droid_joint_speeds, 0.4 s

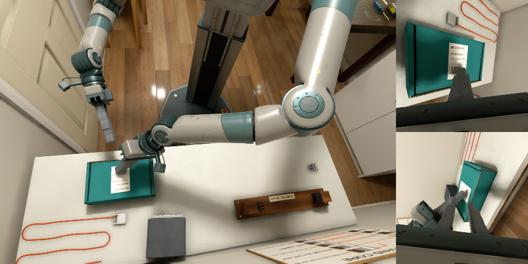R joints -3 33 -9 112 -121 39 62, 595 -236 128, 73 55 -41, -33 -24 -91, 30. L joints 74 5 -111 79 -138 35 144, 674 -177 84, 41 -49 -77, 49 -59 64, 0. Torso joints 846. Base. Camera 780 21 782, -43 2 -90, -27 95 15

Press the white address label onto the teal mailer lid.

[0.00, 0.00, 0.00, 0.00, 0.00, 0.00, 0.00, 0.76, 0.00, 0.00, 0.01, 0.00, 0.00, 0.00, -0.01, 1.00, 0.000, 0.000, 0.000, 0.000]
